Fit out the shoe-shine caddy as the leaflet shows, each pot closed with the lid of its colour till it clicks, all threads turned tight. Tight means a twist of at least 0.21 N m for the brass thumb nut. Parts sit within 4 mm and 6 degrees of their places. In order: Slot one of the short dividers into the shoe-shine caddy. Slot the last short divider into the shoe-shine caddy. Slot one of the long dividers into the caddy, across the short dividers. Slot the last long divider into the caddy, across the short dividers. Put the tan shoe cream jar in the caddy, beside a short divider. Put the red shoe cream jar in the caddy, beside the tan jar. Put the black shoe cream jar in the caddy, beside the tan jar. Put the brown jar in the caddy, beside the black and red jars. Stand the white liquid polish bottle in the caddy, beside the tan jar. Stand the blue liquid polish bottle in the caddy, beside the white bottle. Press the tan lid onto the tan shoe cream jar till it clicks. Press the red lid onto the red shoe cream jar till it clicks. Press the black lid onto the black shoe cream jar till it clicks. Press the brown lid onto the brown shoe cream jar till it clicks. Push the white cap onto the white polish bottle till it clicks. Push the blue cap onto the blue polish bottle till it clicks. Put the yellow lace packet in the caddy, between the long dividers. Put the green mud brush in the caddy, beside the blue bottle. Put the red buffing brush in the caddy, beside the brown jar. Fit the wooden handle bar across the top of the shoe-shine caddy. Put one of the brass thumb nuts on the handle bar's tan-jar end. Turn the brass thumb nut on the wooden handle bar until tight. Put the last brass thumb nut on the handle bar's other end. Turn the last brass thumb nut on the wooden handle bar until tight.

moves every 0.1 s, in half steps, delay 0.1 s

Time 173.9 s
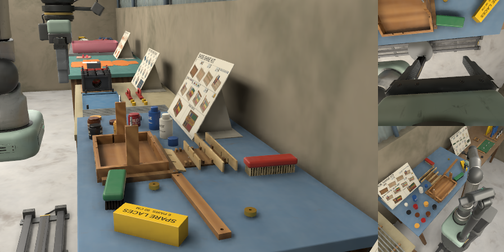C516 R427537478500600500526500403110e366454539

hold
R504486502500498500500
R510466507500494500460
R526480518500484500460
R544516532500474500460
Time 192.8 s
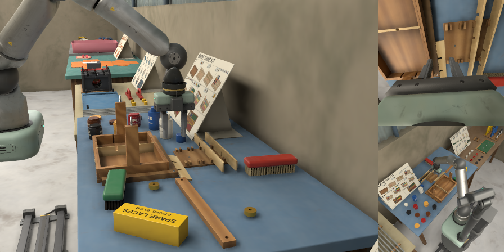C516 R490589525500600500597500525042e414481524

R524524408
R524526408
R521528417
R518530430
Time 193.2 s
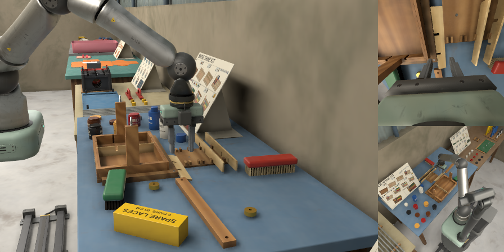C516 R496594504499600500597501525042e418489515

R512530456
R504526482
R500518497
R500510500
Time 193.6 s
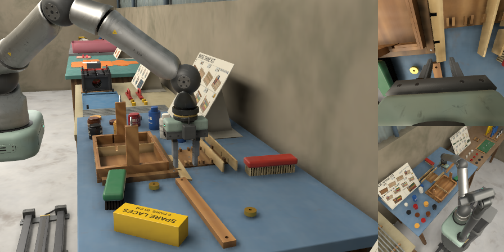C516 R498600496499600500597501525042e420496510

R501506502
hold
R500500500
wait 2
R500518500
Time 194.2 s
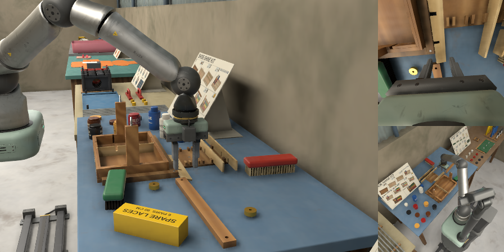C516 R498601496500600500597500525042e421497509

R500536503
R500536503
R500524500
R500514500
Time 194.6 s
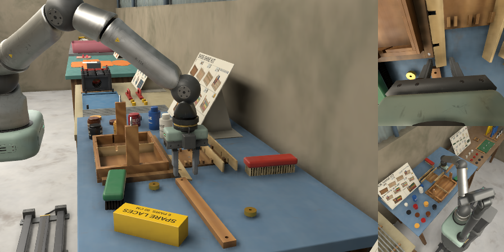C516 R498607497499600500597500525042e422500509

R500510500
hold
hold
hold
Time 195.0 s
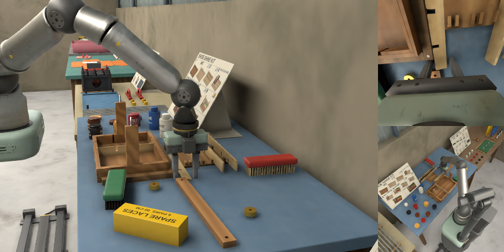C516 R498609497500600500597500525042e423501509

R500500500499498498460
R500500500500498500460
R500500500500500500460
hold
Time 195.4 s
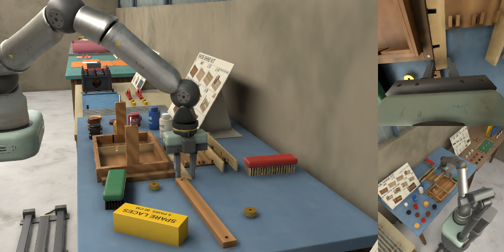C516 R497609497500600500597500526028e423501509

R500498500
R501488502493500498500
R501478502485500496500
R501468504479500495500
R501462504477500492500
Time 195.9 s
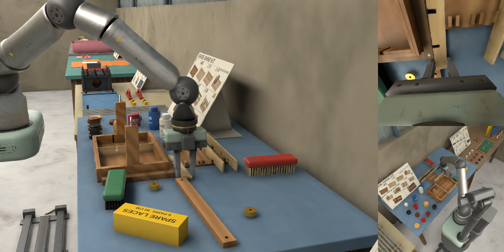C516 R497607497501600494597500526028e423498512

R499460506477500492500
R500466503481500494500
R503478488488500497500
R507486472
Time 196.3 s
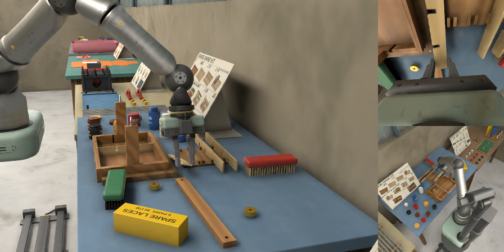C516 R498599498507597477596500526028e421489522

R506490468
R507494475
R505494484498500501500
R502498489
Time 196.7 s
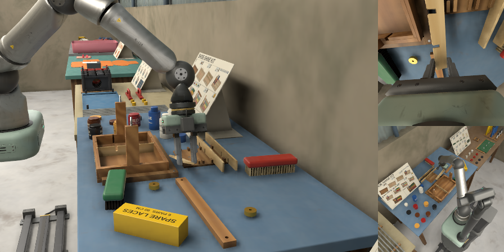C516 R499597492507597475597499526028e421490520

hold
hold
hold
R500470500
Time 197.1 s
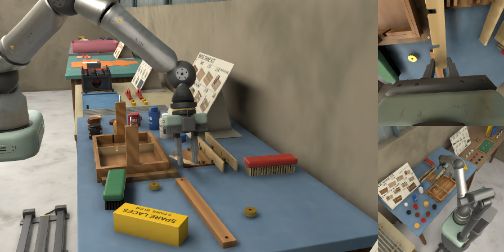C516 R499597490507596475597500526028e421490520

R500438500
R497412502502502499500
R494402505503506500500
R479404508503516500500
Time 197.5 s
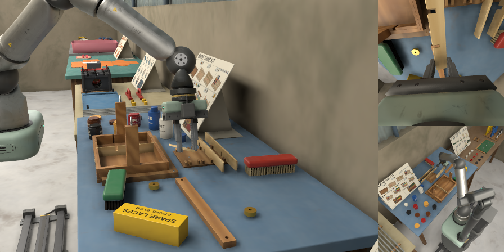C516 R499585490507597475597499525028e417485521

R464418512504526499500
R455448516506532498500
R450476517507536500500
R450490517507536500500
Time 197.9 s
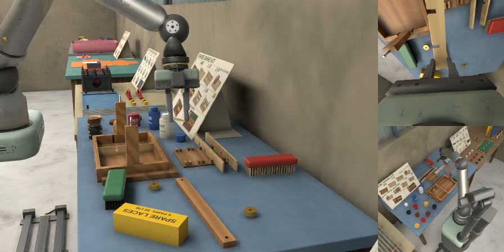C516 R492567493504597477600498508028e408475525

R450492517506536498500
R450492517505536496500
R451492518505536496500
R451492518506536495500
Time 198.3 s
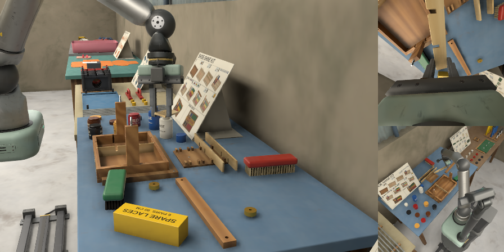C516 R481565497500598481598496480028e401469529

R451492518506536495500
R450492517505536496500
R451492518505536496500
R453492517504536495500
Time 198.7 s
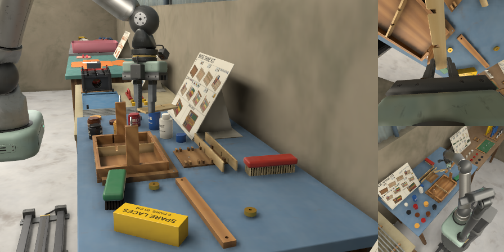C516 R470564501499599485588494453028e393464533

R453494517504536495500
R451494518504536495500
R451492518504536495500
R452492516502536493500
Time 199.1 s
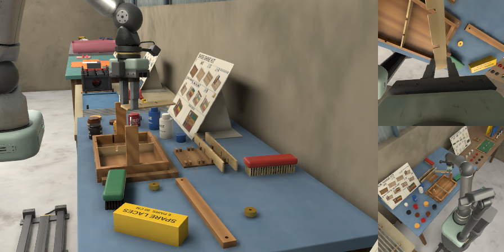C516 R459562505500599488571492430028e385459538

R452494516501538494500
R453494517501536494500
R455500516501536494500
R455524516501534494500
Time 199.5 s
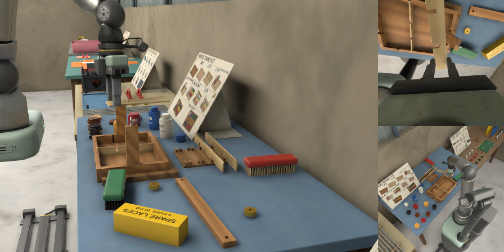C516 R449561508502599489548489413028e375455543

R459554515501530494500
R473582507499522496500
R487600502499510498500
R497606502500502500500
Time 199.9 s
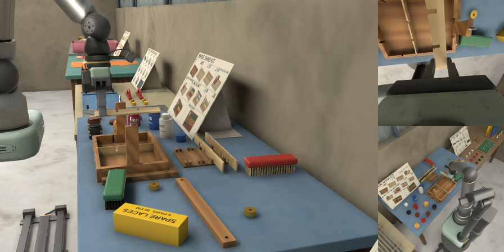C516 R440572511503599488527488404028e374455544

R500598503e569528462
R500574500
R500548500
R498526501
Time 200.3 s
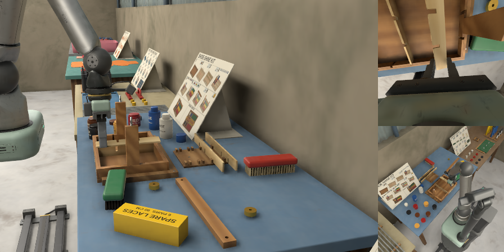C516 R440592511503599488526488404028e388461536

R500514500
hold
hold
hold
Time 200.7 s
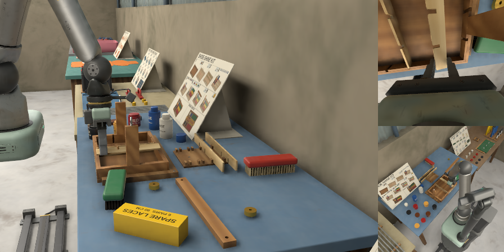C516 R440596511503599488526488404028e392462535

hold
hold
R502510499492502499500
R502518499484502495500
R501516502484500495500
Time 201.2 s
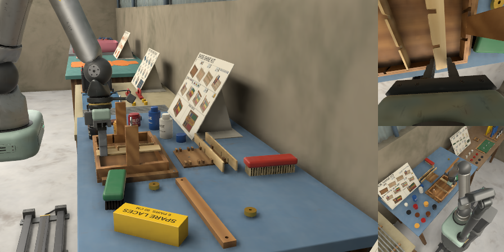C516 R440598511504599484525484405028e393462537

R500510500488500497500
R502508499492500499500
R500506500494500499500
hold
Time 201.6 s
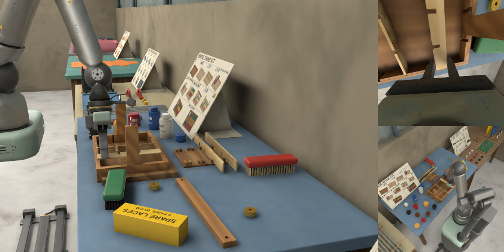C516 R440600511506597476525475406028e397464544

hold
R500502500500500500511
hold
hold
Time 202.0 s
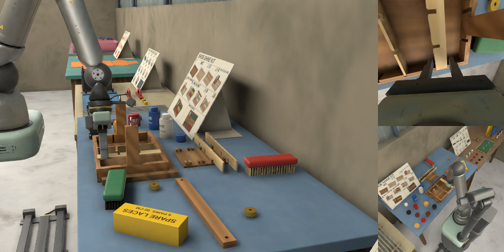C516 R440600511507597475525474407039e398464545

hold
R500498500503500500500
R500498500508500501500
R500498500515500504500
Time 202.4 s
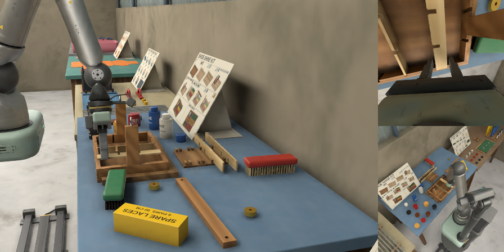C516 R440600511506597476525476406039e398464544

R500496500523500508500
R504494502528500507500
R520494507525500504500
R542494513520500503500
